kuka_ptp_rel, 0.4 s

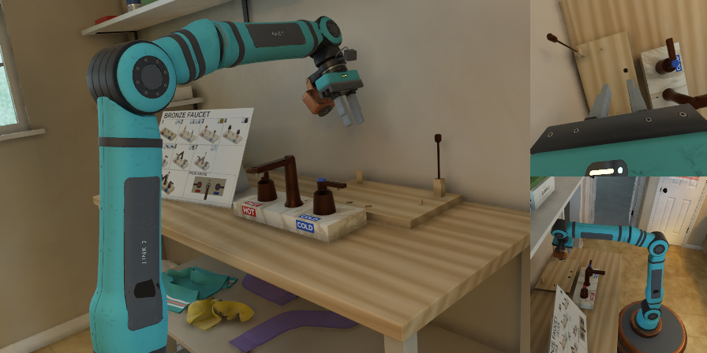R joints -12 6 84 -24 94 -82, 705 39 228, 1 -41 -91, -100 -4 1, 30. Base. Camera -113 -763 382, 54 81 -23, 81 -58 -11

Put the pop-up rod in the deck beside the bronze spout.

PTP_REL {A1 8.93, A2 2.53, A3 -3.14, A4 7.45, A5 -12.53, A6 -37.43}
